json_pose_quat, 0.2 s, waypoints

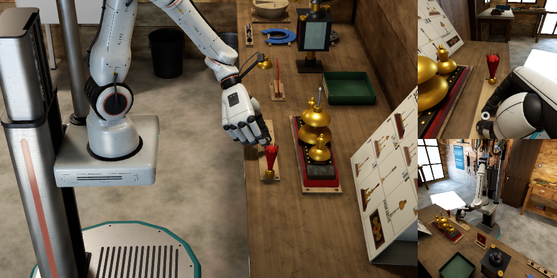R 523 0 35, 54 -9 -84, -18 -98 0, 1, tips 21 50 177, 23 83 178, 9 62 104, -14 57 92, -30 56 83. Base. Camera 325 -1452 1040, 1 82 -57, 100 -2 -1
{"arm": {"position": [0.523, 0.000, 0.035], "rotation": [0.023, 0.955, -0.085, 0.284], "gripper": 0.001, "thumb": [0.021, 0.050, 0.177], "index": [0.023, 0.083, 0.178], "middle": [0.009, 0.062, 0.104], "ring": [-0.014, 0.057, 0.092], "little": [-0.030, 0.056, 0.083]}, "base": [0.000, 0.000, 0.000]}

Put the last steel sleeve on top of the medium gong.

{"arm": {"position": [0.523, 0.000, 0.044], "thumb": [0.022, 0.065, 0.172], "index": [0.024, 0.068, 0.173], "middle": [0.009, 0.062, 0.099], "ring": [-0.014, 0.057, 0.088], "little": [-0.029, 0.057, 0.079]}}
